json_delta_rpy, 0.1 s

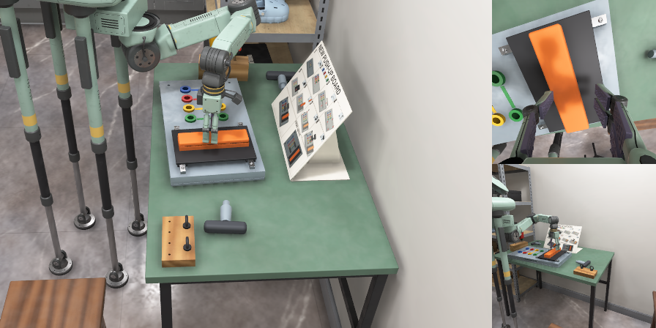R 513 -214 125, -1 0 -100, 7 -100 0, 70. Base. Camera 786 -1621 1197, -9 76 -64, 98 16 6

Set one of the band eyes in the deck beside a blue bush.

{"arm": {"position": {"x": 0.1, "y": -8.7, "z": -0.3}, "rotation": {"roll": -0.1, "pitch": -0.2, "yaw": -6.9}}}
